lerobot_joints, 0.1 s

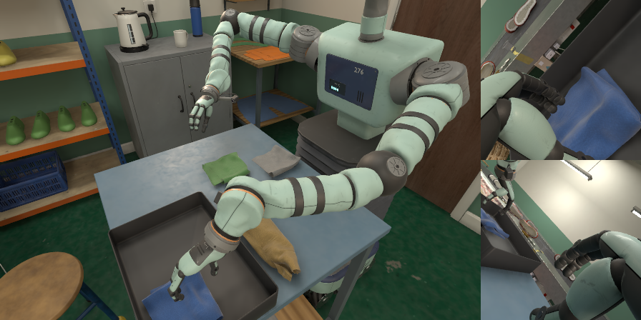R joints 90 85 -101 121 -35 -23 138, 544 -186 146, 47 36 -81, 63 50 59, 50, tips 13 8 105, 18 70 105, 4 71 105. L joints 74 31 -36 45 59 -69 44, 750 227 68, 3 0 -100, -100 -4 -3, 63, tips 13 -1 104, 18 -77 105, 3 -77 105. Torso joints 201. Base. Camera 818 510 576, -41 -68 -60, -85 53 -1
{"right_j1.pos": 90.1, "right_j2.pos": 85.1, "right_j3.pos": -101.3, "right_j4.pos": 120.9, "right_j5.pos": -34.7, "right_j6.pos": -22.5, "right_j7.pos": 138.4, "right_grip.pos": 62, "right_thumb_x.pos": 12.6, "right_thumb_y.pos": 8.2, "right_thumb_z.pos": 104.6, "right_index_x.pos": 17.8, "right_index_y.pos": 70.2, "right_index_z.pos": 105.3, "right_middle_x.pos": 3.6, "right_middle_y.pos": 70.5, "right_middle_z.pos": 105.0, "left_j1.pos": 74.5, "left_j2.pos": 31.3, "left_j3.pos": -35.9, "left_j4.pos": 45.1, "left_j5.pos": 59.0, "left_j6.pos": -69.3, "left_j7.pos": 43.8, "left_grip.pos": 78, "left_thumb_x.pos": 12.7, "left_thumb_y.pos": -1.2, "left_thumb_z.pos": 104.5, "left_index_x.pos": 17.7, "left_index_y.pos": -76.8, "left_index_z.pos": 105.3, "left_middle_x.pos": 3.1, "left_middle_y.pos": -76.9, "left_middle_z.pos": 105.1, "t1.pos": 201.0, "forward.pos": 0.0, "left.pos": 0.0, "turn_left.pos": 0.0}

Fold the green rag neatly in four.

{"right_j1.pos": 89.9, "right_j2.pos": 85.4, "right_j3.pos": -101.0, "right_j4.pos": 120.7, "right_j5.pos": -35.1, "right_j6.pos": -22.2, "right_j7.pos": 138.6, "right_grip.pos": 61, "right_thumb_x.pos": 12.7, "right_thumb_y.pos": 8.1, "right_thumb_z.pos": 104.5, "right_index_x.pos": 17.8, "right_index_y.pos": 69.6, "right_index_z.pos": 105.3, "right_middle_x.pos": 3.6, "right_middle_y.pos": 69.8, "right_middle_z.pos": 105.0, "left_j1.pos": 74.6, "left_j2.pos": 33.2, "left_j3.pos": -38.0, "left_j4.pos": 48.5, "left_j5.pos": 60.7, "left_j6.pos": -70.4, "left_j7.pos": 46.1, "left_grip.pos": 79, "left_thumb_x.pos": 12.7, "left_thumb_y.pos": -1.2, "left_thumb_z.pos": 104.5, "left_index_x.pos": 17.7, "left_index_y.pos": -77.1, "left_index_z.pos": 105.5, "left_middle_x.pos": 3.1, "left_middle_y.pos": -76.8, "left_middle_z.pos": 105.1, "t1.pos": 201.0, "forward.pos": 0.2, "left.pos": 0.2, "turn_left.pos": 0.0}
